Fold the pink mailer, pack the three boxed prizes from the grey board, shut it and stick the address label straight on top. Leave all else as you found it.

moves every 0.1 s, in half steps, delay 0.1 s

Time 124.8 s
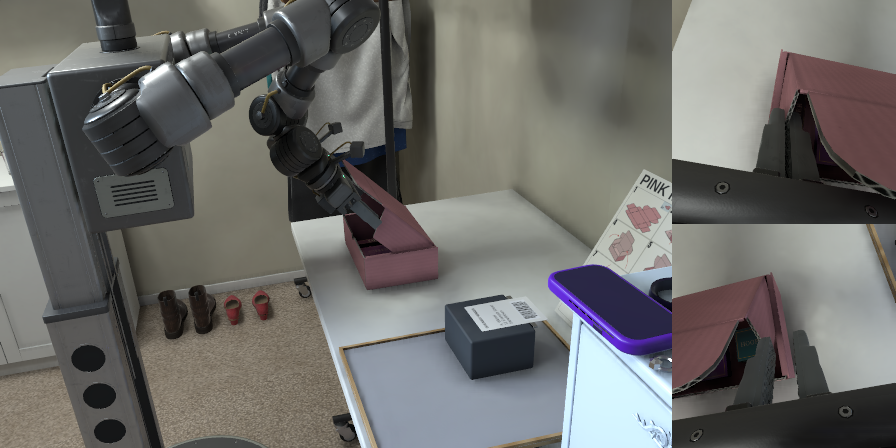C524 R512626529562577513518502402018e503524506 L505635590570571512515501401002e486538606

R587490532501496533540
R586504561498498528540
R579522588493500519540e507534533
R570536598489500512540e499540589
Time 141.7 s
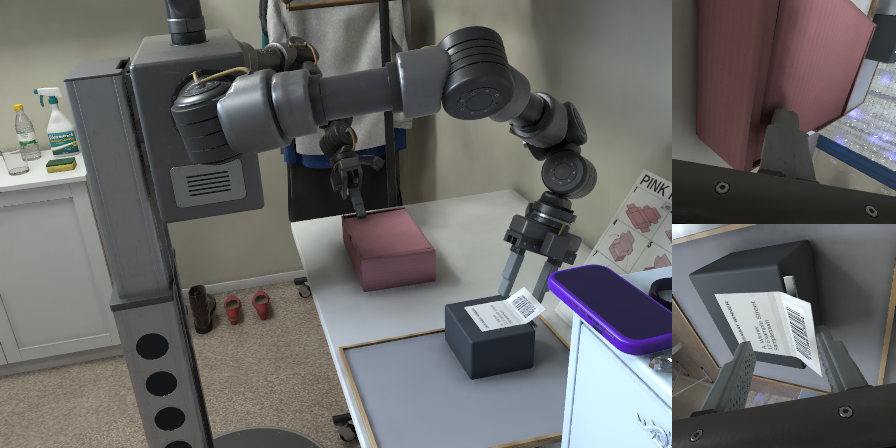C524 R566641473460588474588545517044e546546471 L505647583520563425507423437000e468572685

R507500502
R506500500
hold
hold
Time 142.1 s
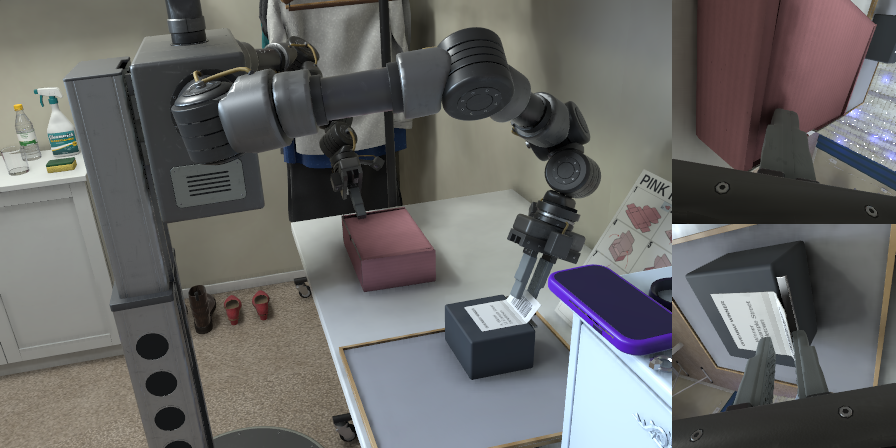C524 R568641473460588474588545517017e546546472 L505647583520563425507422437000e468572685

hold
R500500500500500500483
hold
hold
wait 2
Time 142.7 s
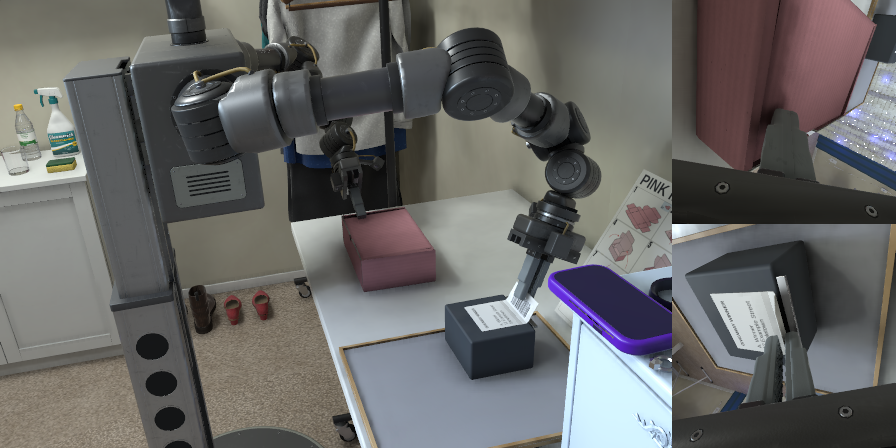C524 R568641473460588474588545517000e546546472 L505647583520563425507422437000e468572685

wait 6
R498500501
hold
R496500501
hold
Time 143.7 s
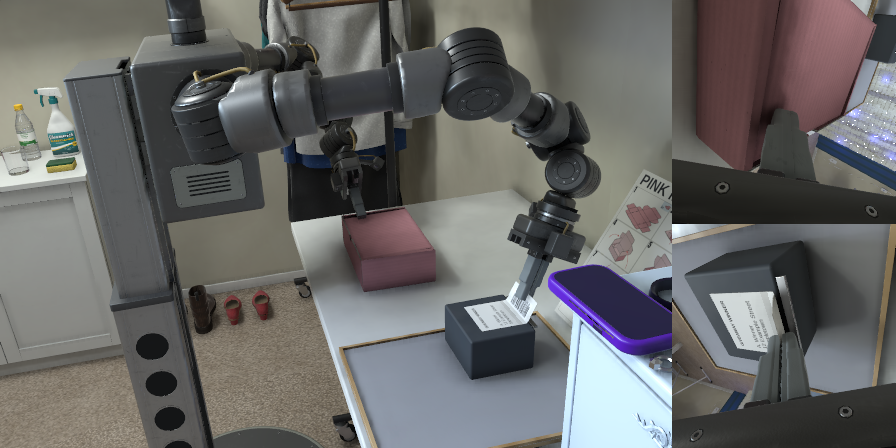C524 R568641473460588474588545517000e546546472 L505647583520563425507423437000e468572685

hold
R497486500
R498470501
R498460501
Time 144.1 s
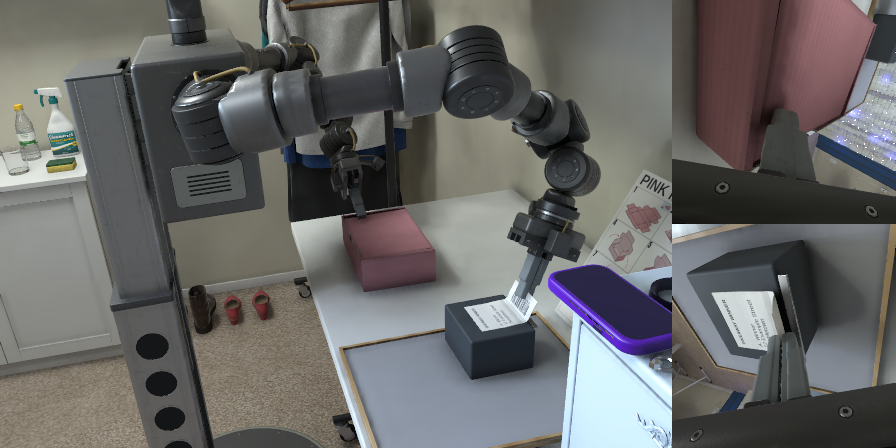C524 R567638473460588474588545517000e545544472 L505647583520563425507422437000e468572685

R503458503e495464509
R503472500
hold
hold
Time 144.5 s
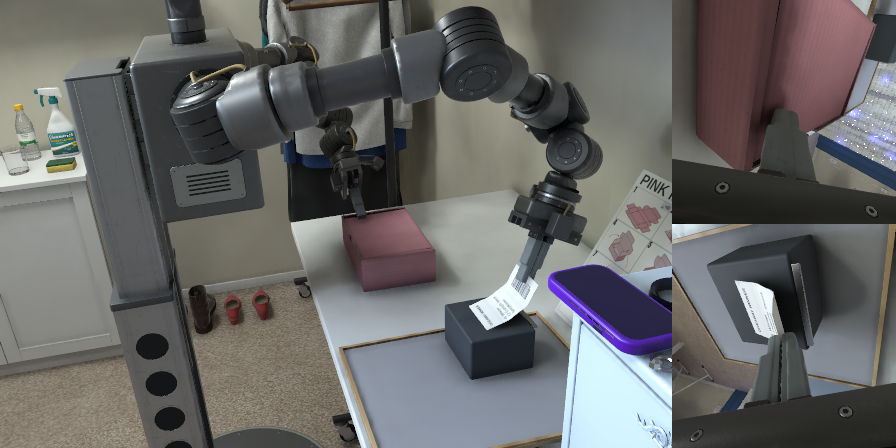C524 R567633474460588474588545517000e545539473 L505647583520563425507422437000e468572685

hold
hold
R501500517
R500500534
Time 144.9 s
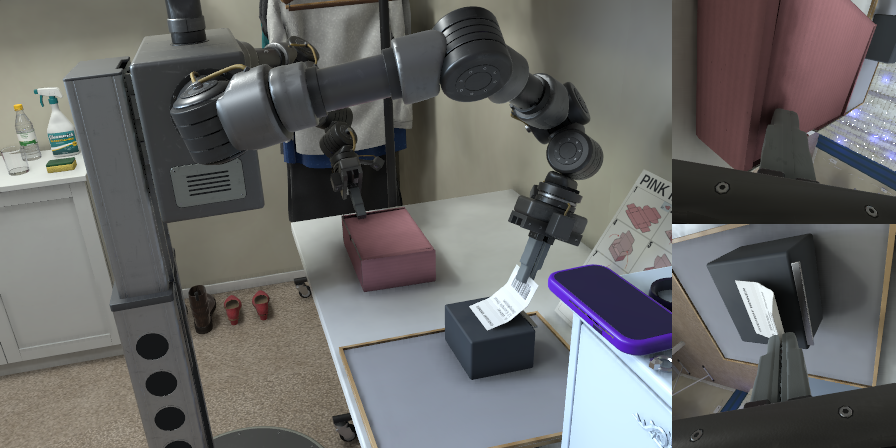C524 R568633474460588474588545517000e545540473 L505647583520563425507423437000e468572685

R499500545
R497500549
R498500557
R496500564e496498551
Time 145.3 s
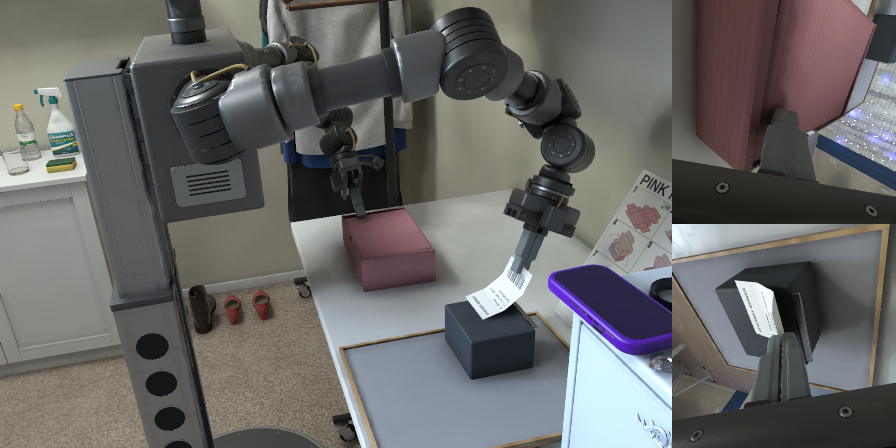C524 R567633484460588474588545517000e545541480 L505647583520563425507422437000e468572685

R495500569e494498558
R495500569
R495500569
R494500565
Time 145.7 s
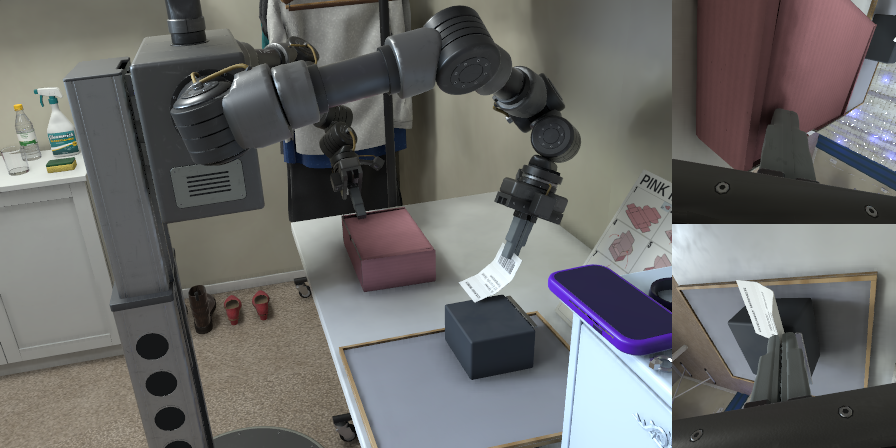C524 R567633498460588474588545517000e544541492 L505647583520563425507422437000e468572685

R498500544
hold
hold
hold
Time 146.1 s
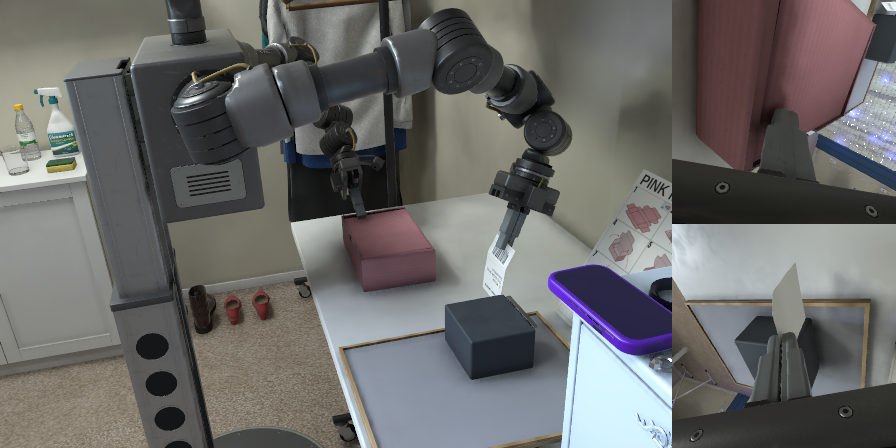C524 R566633503460588474588545517000e543542497 L505647583520563425507422437000e468572685

hold
hold
L503502500
L506502500 B498500500
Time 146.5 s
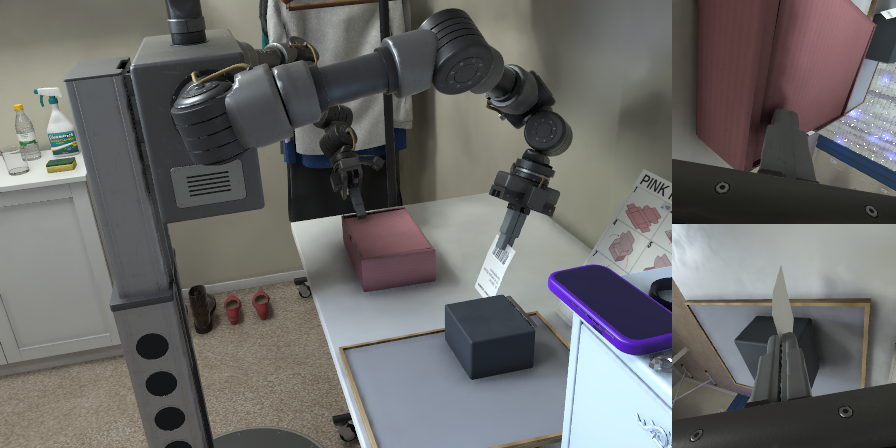C524 R566633503460588474588545517000e543542496 L505647583520563425507422437000e468572685

R500500500 L510502502 B495500500
L514502504 B493500500
L517502504 B492500500
L519502505 B490500500
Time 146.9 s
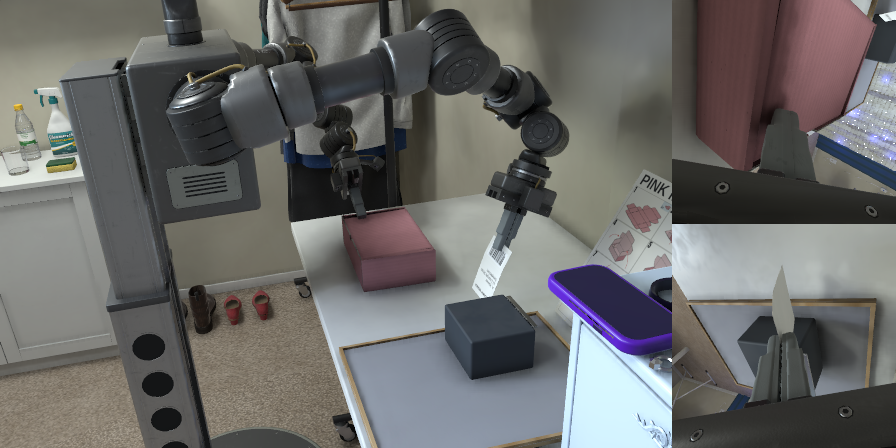C524 R564633503460588474587545517000e540542496 L505647583520563425507422437000e466571684

L524502506 B488500500
L526502507 B487500500
L528502505 B486500500
L529502507 B486500500
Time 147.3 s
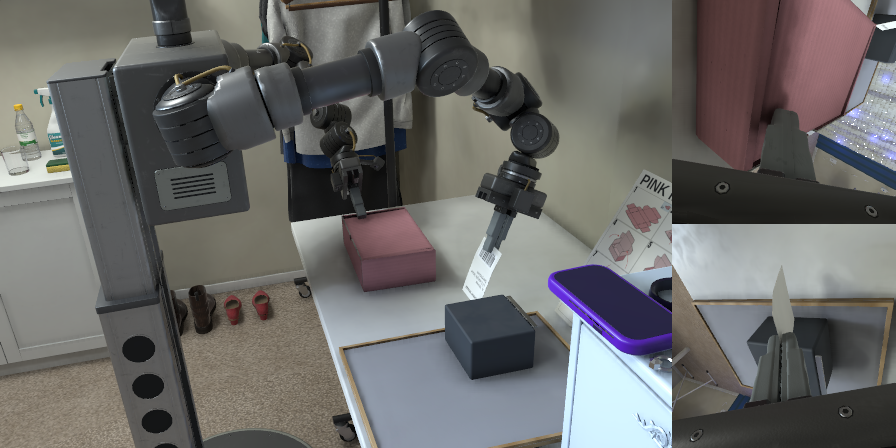C524 R559633502460588474588545517000e535542495 L505647583520563425507422437000e463571682

L532502507 B485500500
L533502509 B484500500
L535502507 B483500500
L535502507e519492489 B483500500
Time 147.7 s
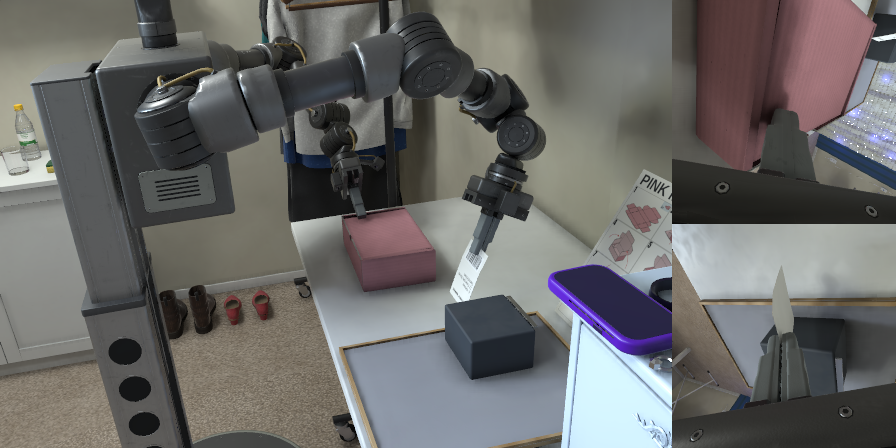C524 R553633500460588474587545517000e530542494 L505647583520563425507422437000e460570680

L533502509 B484500500
L532502507 B484500500
L533504509 B484500500
L531502508 B486500499
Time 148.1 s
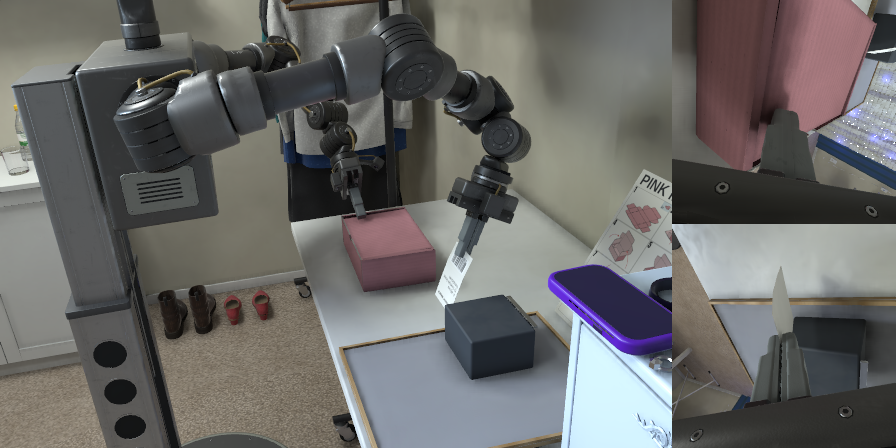C524 R545633499460588474587545517000e522542492 L505647583520563425507422437000e455569676

L528502508 B487500499
L526502507 B487500500
L525502505 B489500500
L521502503 B491500500
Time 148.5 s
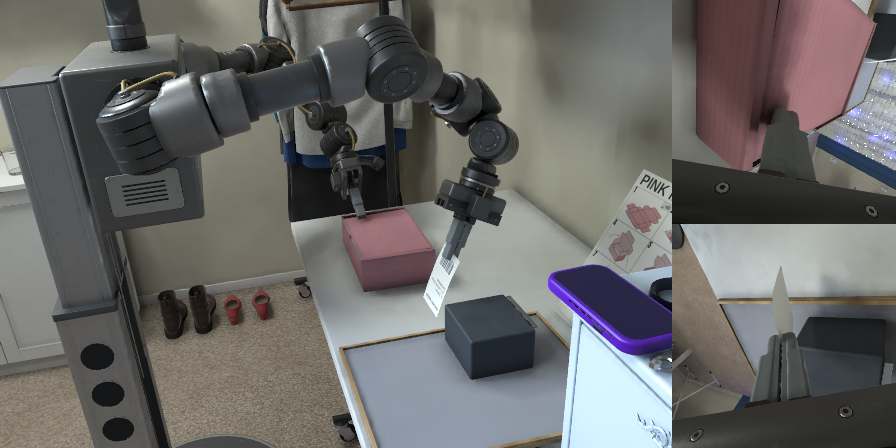C524 R540633497460588474588545517000e516542490 L505647583520563425507422437000e452569673

L518502503 B492500500
L515502503 B494500500
L510502502 B496500500
hold
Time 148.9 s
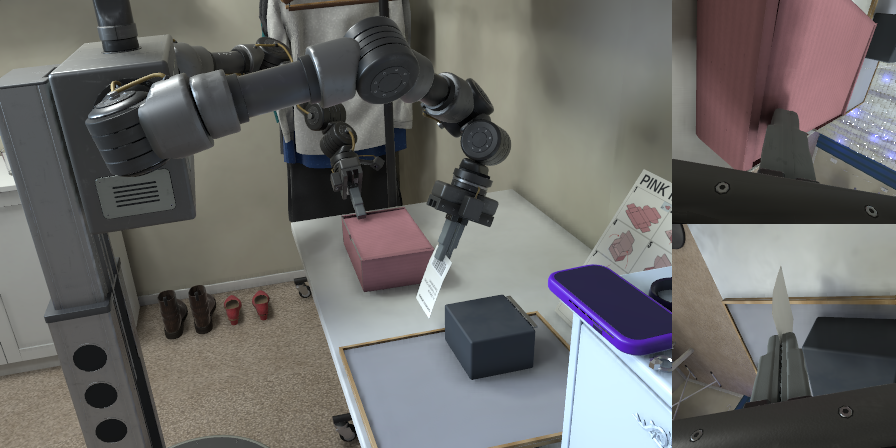C524 R537633497460588474588545517000e514542490 L505647583520563425507423437000e451569672

hold
hold
R480456514e492452491 L500502500500500500500
R462416527499504498500e483412483
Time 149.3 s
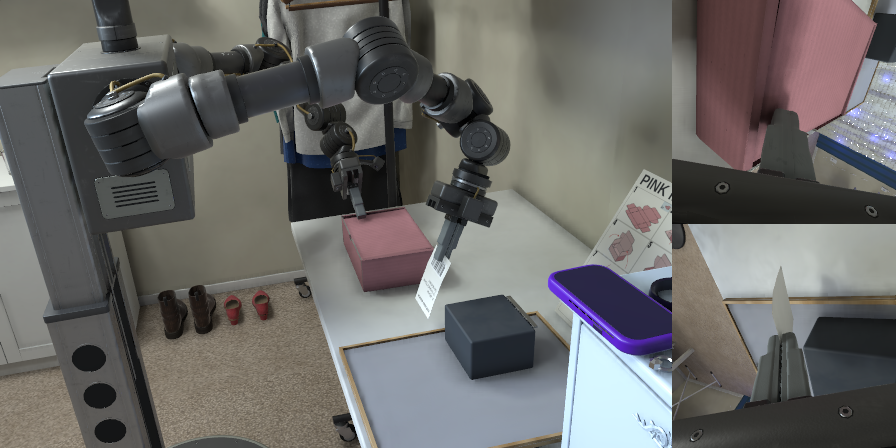C524 R536631497459588474587546517000e513539489 L505647583520563425507422437000e451569672

R460408536498512491500e481408477 L500504500
R467436538494524487500e483434480 L500506500
R484468540490538479500e492466478
R494490539489548475500e501490473 L500508500
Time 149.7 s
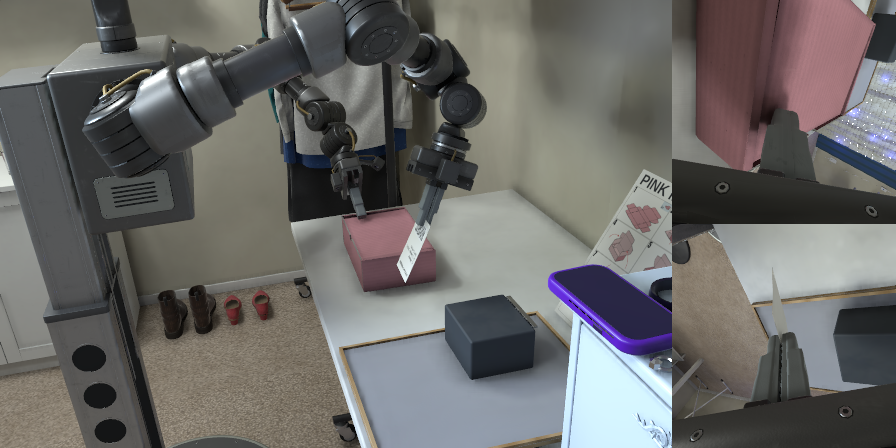C524 R530617504463590476592539506000e511527486 L505647583520562425507422438000e451569671

R499502540492552472500e504498471
R499502540492554472500e499490477
R499502543495556473500e500492484
R499502543497556474500
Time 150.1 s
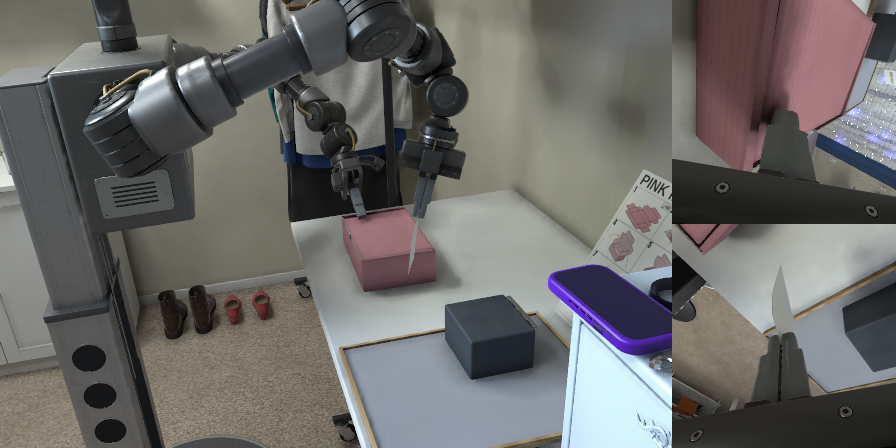C524 R529617513475595483592518465000e510524481 L505647583520562424507422438000e451569672

R499502540498556476500
R499502540499558477500
R498502541501558476500
R498502541502558477500
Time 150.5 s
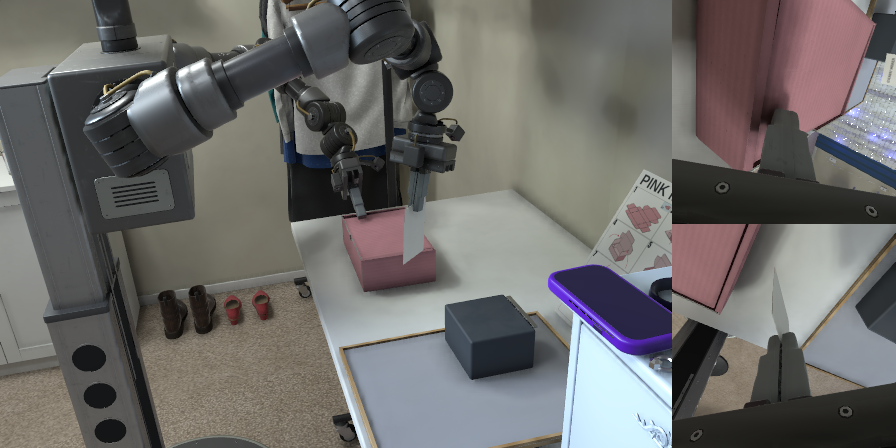C524 R529617521485598490573504432000e511526478 L505647583520562424507422438000e451569672

R498502541503558479500
R499502540505558481500e497492503
R499502540506558482500e495488507
R498500541509558482500
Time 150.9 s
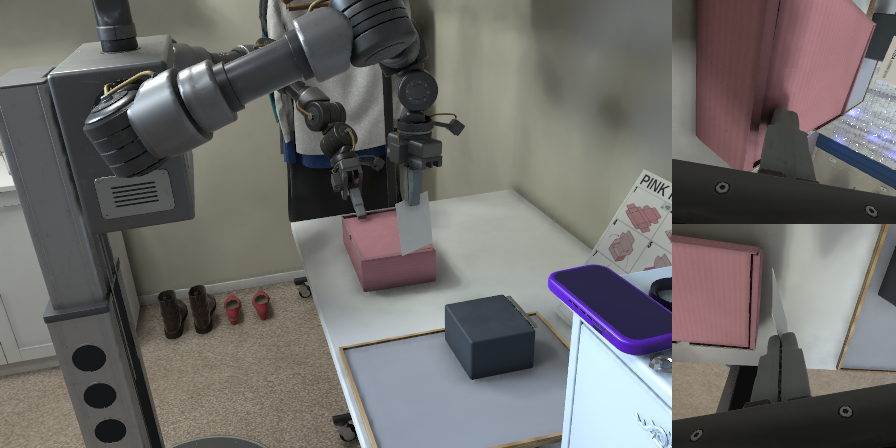C524 R529617529497600496541498409000e511525478 L505647583520562424507422438000e451569672

R498502541510558484500
R501500541513558484500
R499500540514558486500
R498500541514560486500
